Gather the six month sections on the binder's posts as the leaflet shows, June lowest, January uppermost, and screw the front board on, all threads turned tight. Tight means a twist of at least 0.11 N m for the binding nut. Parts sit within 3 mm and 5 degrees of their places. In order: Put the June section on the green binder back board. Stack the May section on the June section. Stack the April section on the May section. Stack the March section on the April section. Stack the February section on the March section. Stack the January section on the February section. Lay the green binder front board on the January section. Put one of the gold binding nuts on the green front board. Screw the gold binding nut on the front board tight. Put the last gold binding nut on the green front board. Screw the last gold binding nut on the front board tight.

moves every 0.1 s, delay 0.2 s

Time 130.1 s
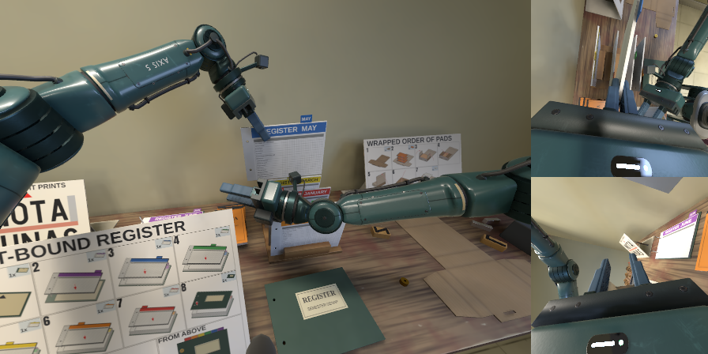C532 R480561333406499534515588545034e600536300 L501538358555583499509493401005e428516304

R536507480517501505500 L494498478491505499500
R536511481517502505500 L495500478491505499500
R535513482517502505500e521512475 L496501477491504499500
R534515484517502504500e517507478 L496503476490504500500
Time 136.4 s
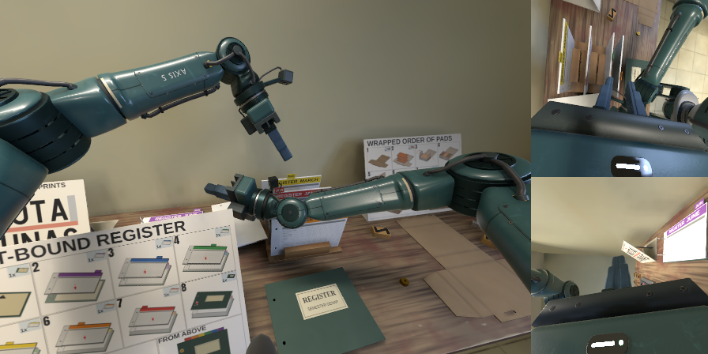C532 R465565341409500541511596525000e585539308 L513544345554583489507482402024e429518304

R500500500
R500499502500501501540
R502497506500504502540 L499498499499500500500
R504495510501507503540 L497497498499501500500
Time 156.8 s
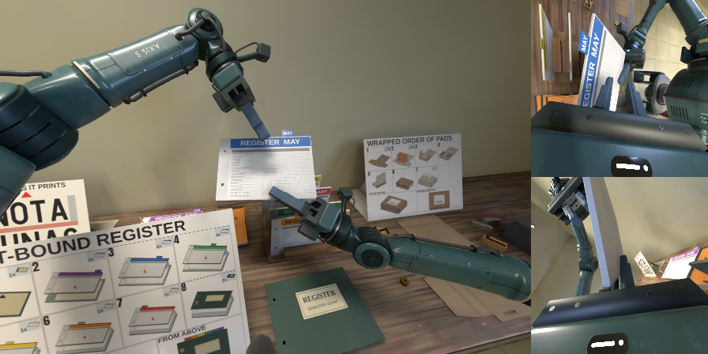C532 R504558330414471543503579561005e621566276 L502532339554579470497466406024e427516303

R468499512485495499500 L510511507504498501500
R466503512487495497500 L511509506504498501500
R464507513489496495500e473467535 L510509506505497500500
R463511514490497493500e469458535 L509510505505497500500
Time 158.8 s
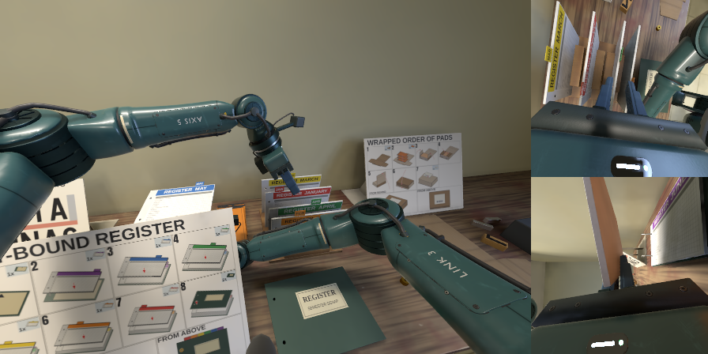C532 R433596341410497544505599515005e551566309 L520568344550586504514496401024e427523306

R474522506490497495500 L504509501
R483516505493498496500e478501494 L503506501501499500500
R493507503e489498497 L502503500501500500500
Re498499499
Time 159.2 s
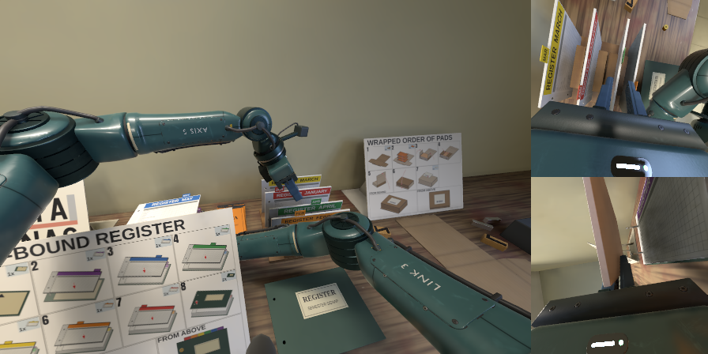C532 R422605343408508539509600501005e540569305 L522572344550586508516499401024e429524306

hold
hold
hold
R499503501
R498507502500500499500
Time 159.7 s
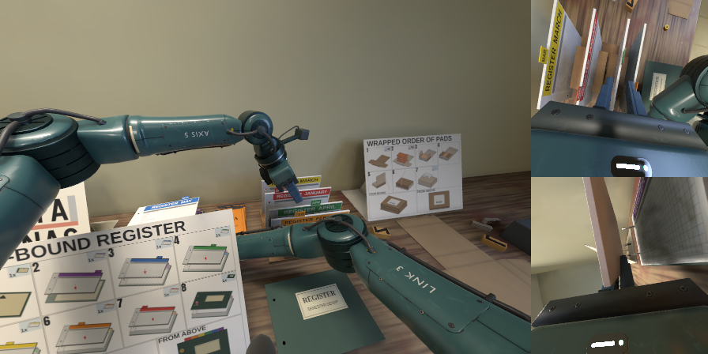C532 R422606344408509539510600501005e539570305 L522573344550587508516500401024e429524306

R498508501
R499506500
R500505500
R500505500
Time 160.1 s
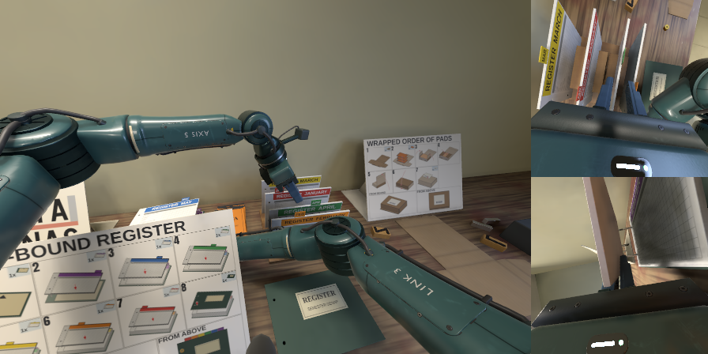C532 R421609344408510539511599501005e537571304 L522573344550587508516500401024e429524306

R500503500
hold
hold
R500501500500500499500 L500511501
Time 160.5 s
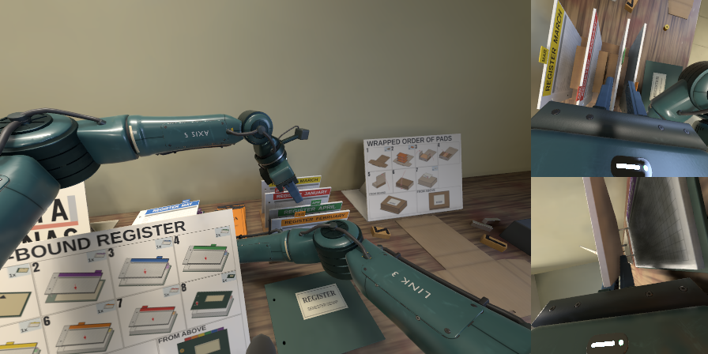C532 R421611344408510539511599501005e537572303 L522573344550587508516500401024e429524306

R499502500499500497500 L501522502
R499502500498500496500 L501529501
R499502500498500495500 L501529500
R499502500498500496500 L500527499
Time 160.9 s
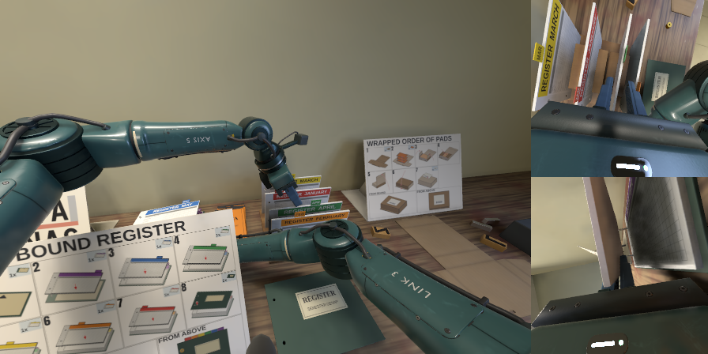C532 R421611344409513539514599499005e537571304 L523579345549587508516500401024e429528307

R500502500498500496500 L500523500
R500501500 L500513500
L500504500
hold
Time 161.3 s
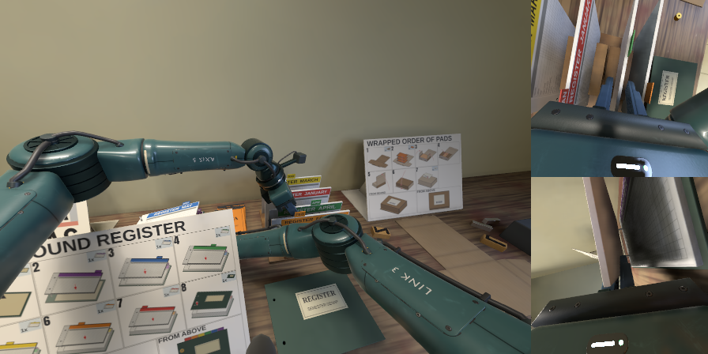C532 R421612344410519538519598496005e536568305 L523590345549587508516500401024e429533308

R500500500500500500540 L499500500500500500476
R500500500500500500540
R500500500500500500540
R500500500500500500534
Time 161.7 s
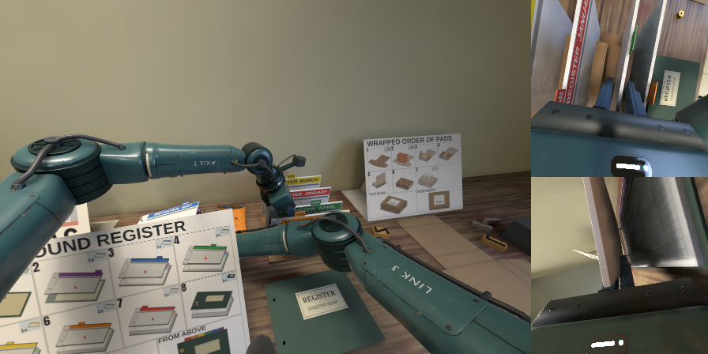C532 R421612344410519538520598496007e536568305 L523590345549587508516500401023e429533308

hold
L500500500500500500500
hold
hold
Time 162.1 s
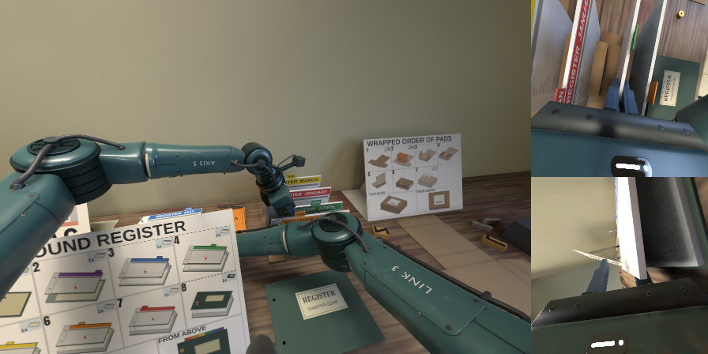C532 R421612344410519538520598496043e536568305 L522590345549587508516500401005e429533308

hold
hold
R504500497 L501494500
R508500494 L501488500
R512500491 L501479500e500488498
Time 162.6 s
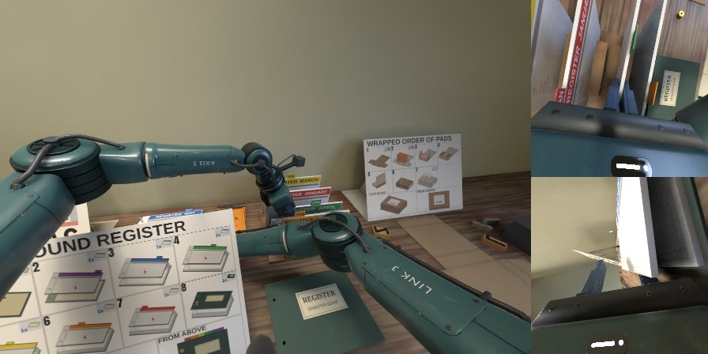C532 R421612343410519538520598496050e537568305 L523590345549587508517500401005e429533308

R514500489 L500474501e500484497
R517500487 L501470503e501485497
R519498487 L502468505500501499500
R522489489499500500500 L504470507499501498500
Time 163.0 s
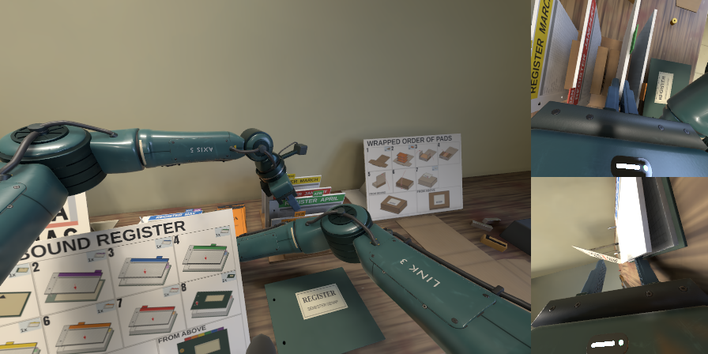C532 R427612339410519538519598496050e543564308 L523579345549587508516500401005e429527307

R525479492499499501484 L506474508499501497500
R531472497500499502500 L508476509499501496500
R535470500501500502500 L509477510498502496500
R534469501502501502500 L508479512498502496500
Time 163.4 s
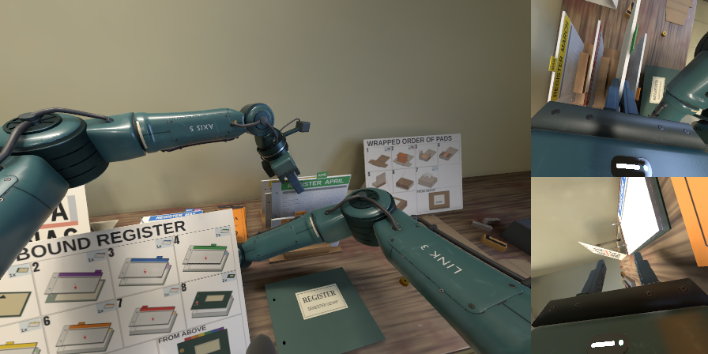C532 R438604336409518538518598496050e554556311 L525567348553585506515498401005e432524307

R530468500503501500500 L509481512498502496500
R527465502504501499500e527469500 L508481512499501495500
R524463504505501498500 L508482511499501495500
R523462508506500498500 L506482511498502496500
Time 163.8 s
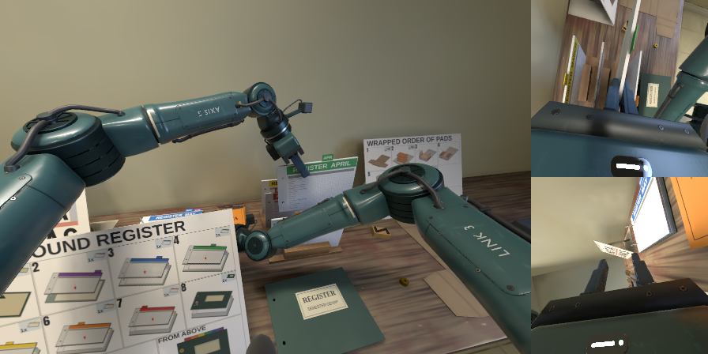C532 R452590336410516540518598500034e568543312 L528559353558581501511494401005e438525308

R523463509507498498500 L504483511498502496500
R525464506509497499500 L502484510498502496500
R526466500511497500500 L499485507498502496500
R529471493514497501500e537492486 L494486503497502497500
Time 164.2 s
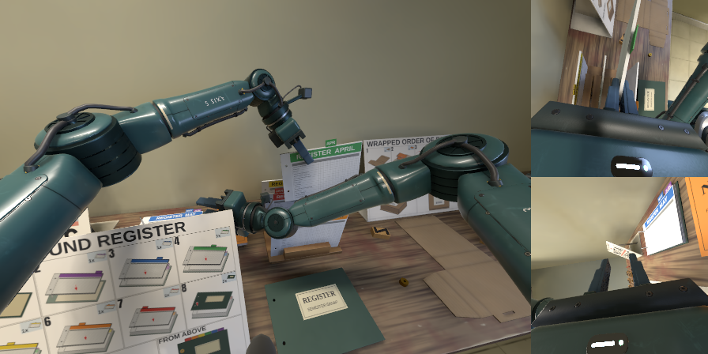C532 R463575339410515540521597511034e579530309 L530552358563578497508490401005e444525308

R532477488516497501500e540500484 L489486499497502498500
R535483484517498503500e539508483 L486486494496502500500
R536488481518499504500e540514481 L483487491496502500500
R537495479518499504500e538520479 L480489488495503500500
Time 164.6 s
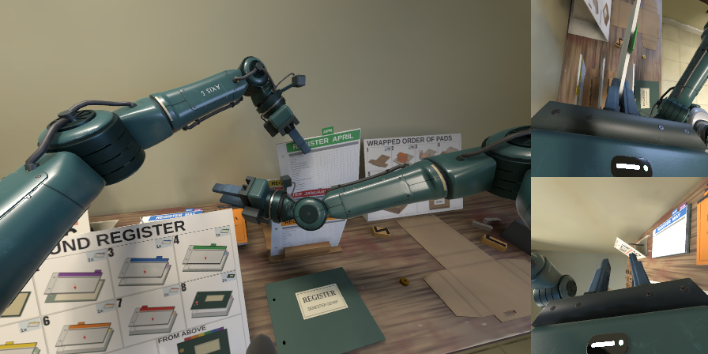C532 R477564335408504539518592534034e595529302 L526545358565576491504485401005e444523308

R537501479518500504500 L479490486494503501500
R538506478518500505500 L478491484494503502500
R537509479518501505500 L478493482494503502500
R536512481518502505500 L478494480494504503500
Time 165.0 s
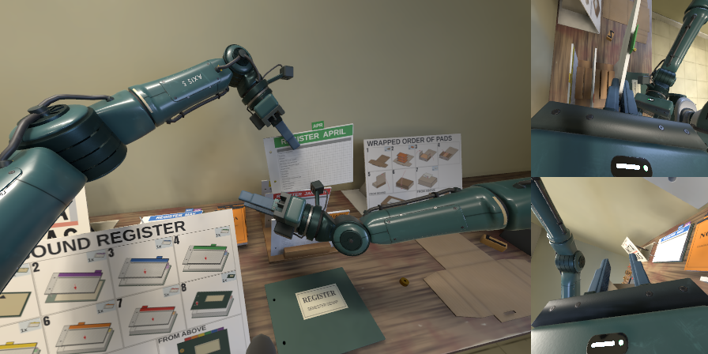C532 R491563327408491538514583555034e608535295 L518541353564575484501478402005e438522307

R534514483519502505500 L478495479493504503500
R533515485518502505500e521531471 L480498478493504503500
R531514488517502505500e519532470 L481500477493504503500
R528513492515503504500e512521478 L483503477493504503500
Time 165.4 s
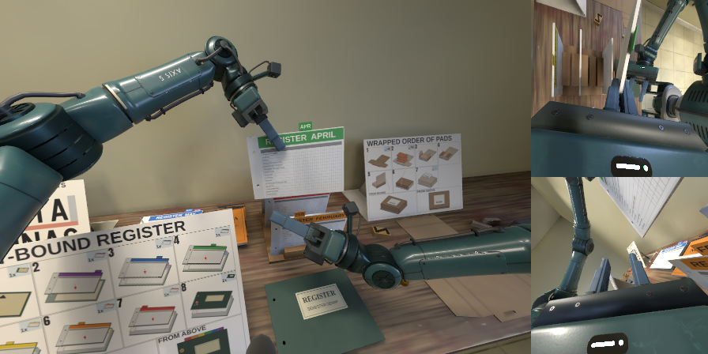C532 R507568319410474536511565575034e619544284 L509539344559576474497469405005e430521306

R524510494514502504500e507512486 L485504478494504502500
R519507496512502503500e505509489 L487505482495504502500
R515505497509501502500e503505493 L491505485496503502500
R508503499505501501500e501503497 L495504491497502501500
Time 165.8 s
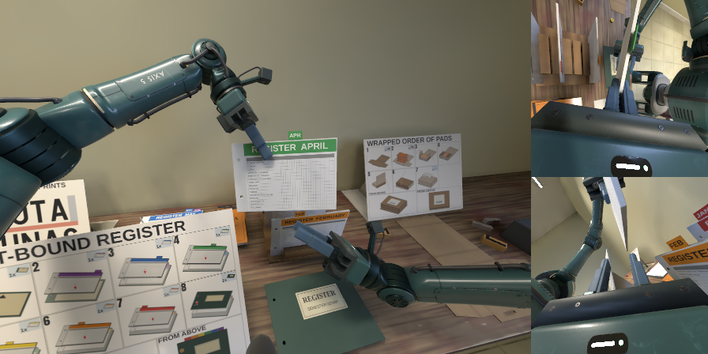C532 R520573315414461531511546588034e626555272 L501541333554575462492460409005e422523304

hold
hold
hold
hold
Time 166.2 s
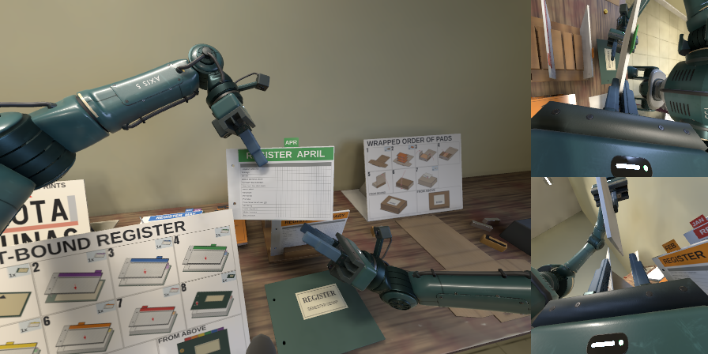C532 R522574315414458530511542590034e626555271 L500542331552575460491458410005e421524304

R493495503500499499494
R486489506500498498488
R482485508
R482484509
R484485508
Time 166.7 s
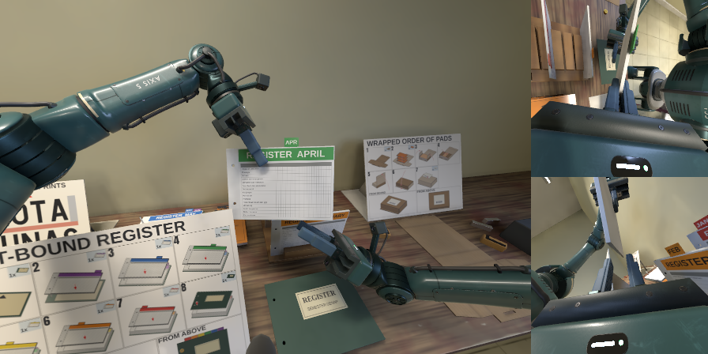C532 R519572316413460529511542590022e625555273 L500542331552575460491458410005e421524304

R487488507
R493493504
hold
hold
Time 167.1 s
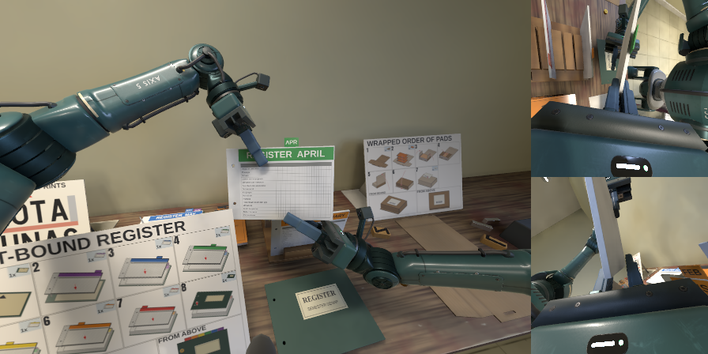C532 R512566320413460529510542590022e623555278 L500542331552575460491458410005e421524304

R500500500499500500478
hold
hold
hold
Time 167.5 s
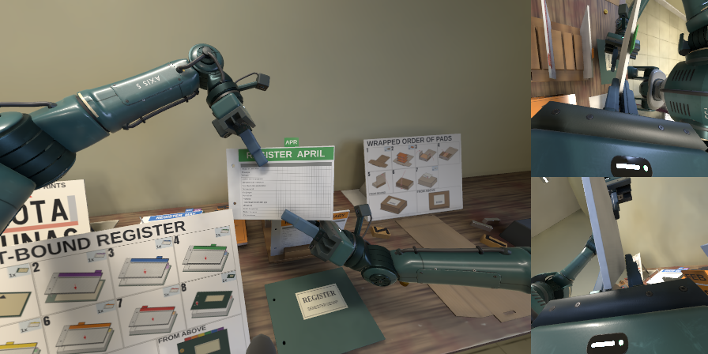C532 R511565320413460529510543590017e622555278 L500542331552575460491458410005e421524304

hold
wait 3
L500500500500500500519
hold
hold
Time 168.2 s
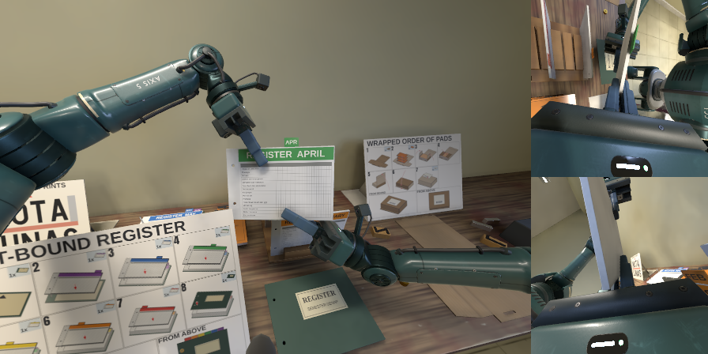C532 R511565320413460529511543590005e622555278 L500542331552575459491457410005e421524304

hold
R500500500
hold
L500495502
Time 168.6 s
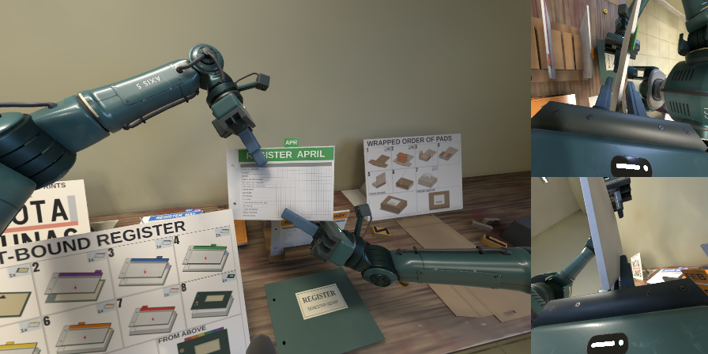C532 R511565320413460529510543590005e622555278 L500542331552575459491457410024e421524304

L500486507
L500477511
L500472513
R500499502498500500500 L499473514500500501500
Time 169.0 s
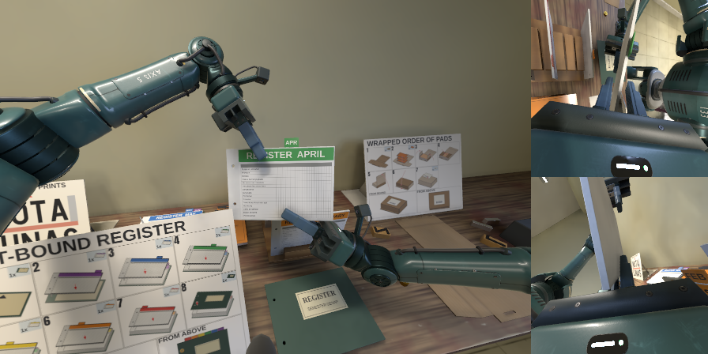C532 R511565320413460529510543590005e622555278 L500536334552575459491457410024e424521304

R499499505494500500500 L499479514
R499498508489500500500e501495500 L500487512
R497497510485500500500e500494501 L501496510501498499500
R495495511484500500500e499494502 L502502508502496498500
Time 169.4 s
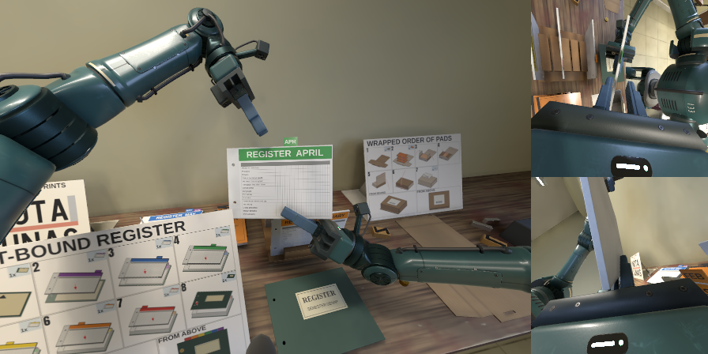C532 R511565322413462532511549587005e622554278 L499527339552575459491457410024e432517305

R492493512483500501500e498495504 L502506509502495497500
R488492513481499501500e496495507 L503509510502496497500
R485491513481499500500e494495509 L505511511503497498500
R481491514482498500500e490493514 L505512512503497498500
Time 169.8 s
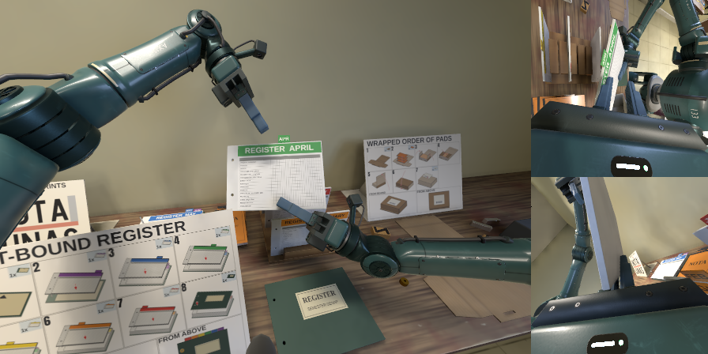C532 R507562328413472541510572569005e622551280 L501529343557574464495460409024e433517305

R476491513483497500500e486491519 L504512512503497498500
R471494514483497500500e482491523 L504513513503497498500
R468496515484497500500e476490526 L505513514503497498500
R465498515485498500500 L506513513504497498500
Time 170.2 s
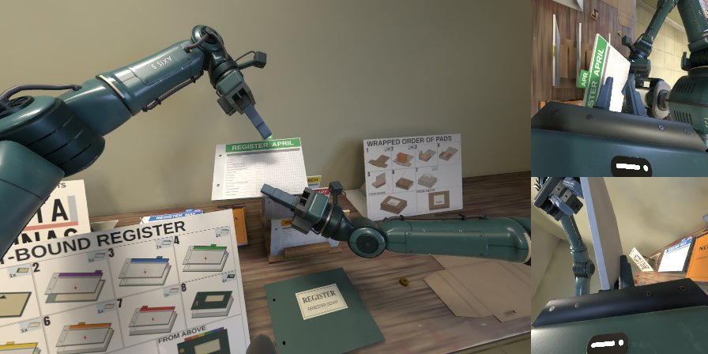C532 R497558334412484544508588547005e616548288 L503534349560574470498464407024e433520306

R462503515486499499500 L505513513504497498500
R460508514488500498500 L505514513504497499500
R460512514490501498500 L505515514505497499500
R463518511492502499500e456488523 L505516514505498499500
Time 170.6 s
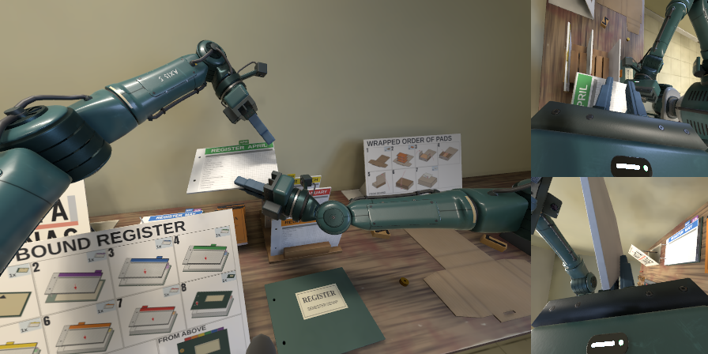C532 R480559340410494544507596527005e601542300 L505540355563574477501469405024e433523307

R466523507493503499500 L503517515505497499500
R468527502495503500500 L503518515506497500500
R471532497496503501500 L502518515506497500500
R474534494498502502500 L501518516505497500500
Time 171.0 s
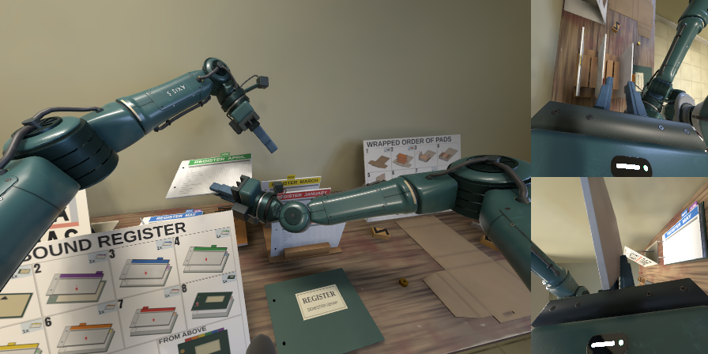C532 R466568343412500547509598517005e587540307 L506548360565575484504475403024e433526308

R475534493499501503500 L500519517506497500500
R473534495499499503500 L500519517506497500500
R470532498498497502500 L499519516506497500500
R465530500497496501500 L499519515506497499500
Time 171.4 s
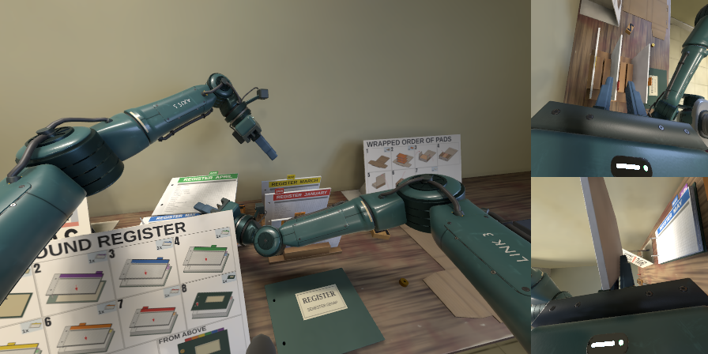C532 R454582340413499549506599513005e574551311 L507556367565576493509484402024e433529308

R460528501497496500500 L498519515507497499500
R457526503496496498500 L499520514506497498500
R457524505495496496500e458519493 L499520512506497498500
R461524507494496496500e462519490 L499520509505497497500e490511499
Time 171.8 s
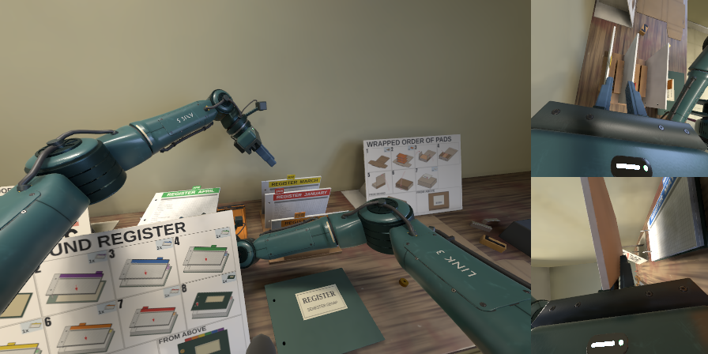C532 R436597341410501543505600508005e555566309 L506565375566575504513494401024e432535309

R468524508495497496500e466518488 L499519507505498496500
R479518507497498497500e475512490 L500513505503499496500
R491509504 L500506502
hold
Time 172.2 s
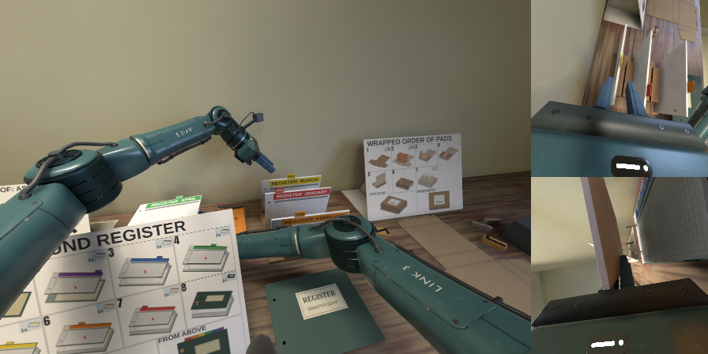C532 R422606343408509538510600501005e540572304 L506572378570571511516500401024e429540308

L500500500
R500500500500500500500
R500500500
hold
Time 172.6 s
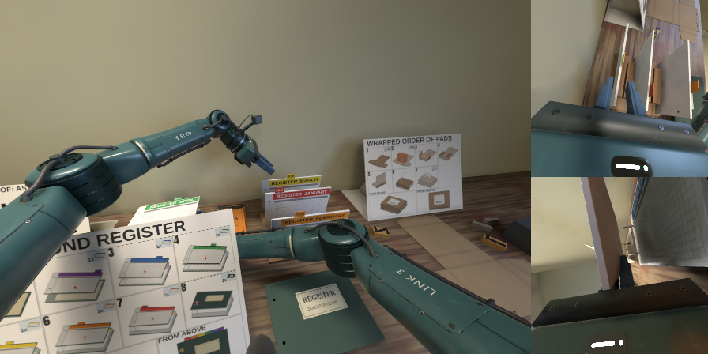C532 R421606344408509538510599501005e540572304 L506573378570571511516500401024e429540308

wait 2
Le500496500
Le499487498
L500500500e500483498
L499500500e500484498
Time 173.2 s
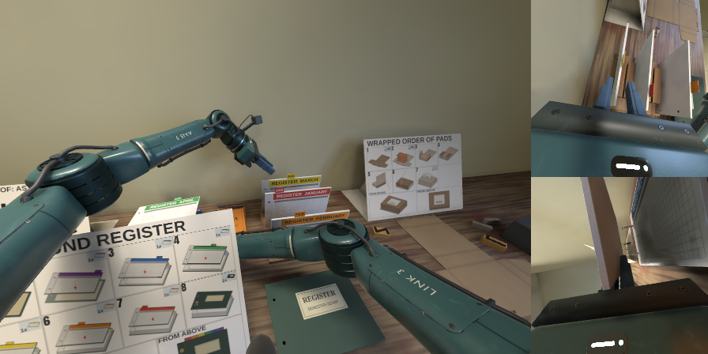C532 R421606344408509538510599501005e540572304 L506573378570571511516499401024e429539308

Le501485498
L499500500e503484498
Le504485498
L499500501500499501500e504487498
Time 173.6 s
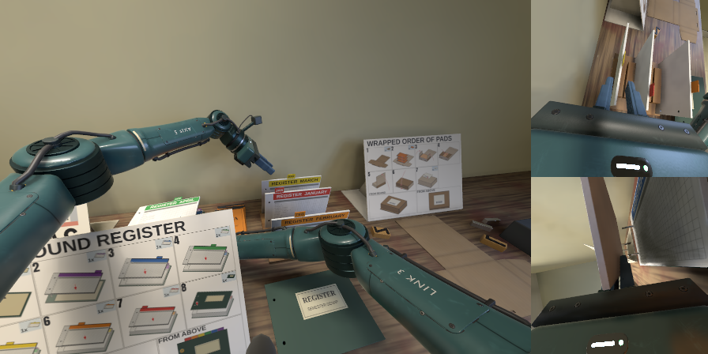C532 R421606344408509538510599501005e540572304 L506573378570570511516500401024e429532308

Le503492499
hold
hold
R499504500
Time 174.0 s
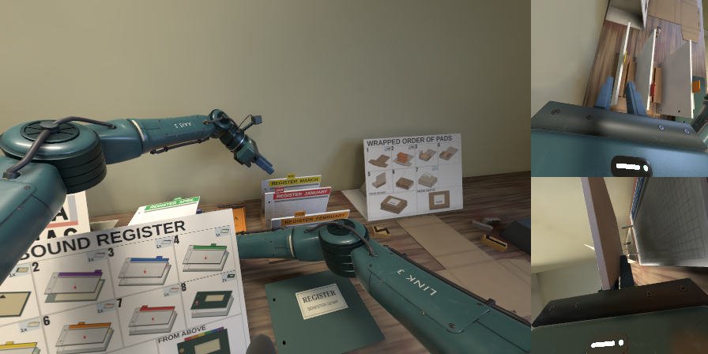C532 R421606344408509538510599501005e540572304 L506572378569571512517500401024e430527307

R497507500
R497508499
R499506500
R500506500
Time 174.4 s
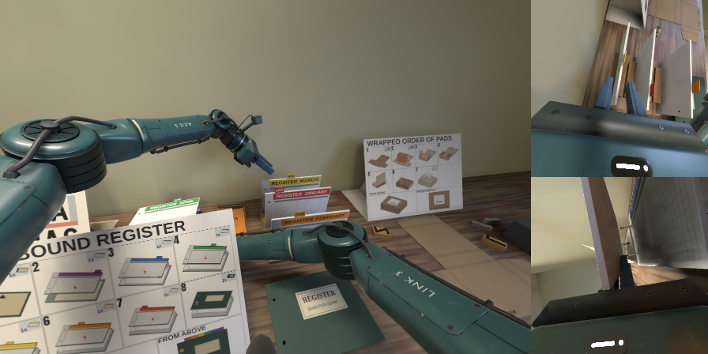C532 R421608344408509538510599501005e539573303 L506572378569571512517500401024e430527307

R500505500
hold
hold
hold
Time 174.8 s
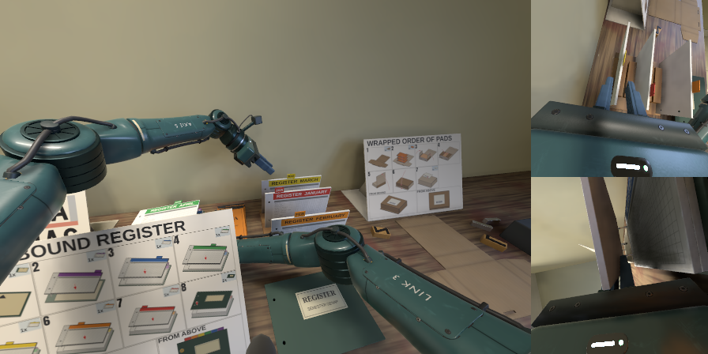C532 R420610344408509538510599501005e537575302 L506572378569571512517500401024e430527307

R500500500500500499500 L500511498
R500501500499499498500 L500522497
R499502500499500497500 L499529498
R500502500499500497500 L499530500
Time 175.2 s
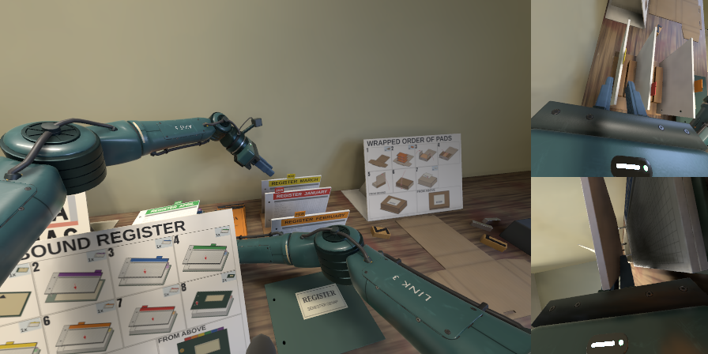C532 R420611344408511537512599500005e537574303 L506577378569571512517500401024e430529308

R499501500499500497500 L500528500
R500501500499500497500 L500522500
R500501500 L500512500
L500504500
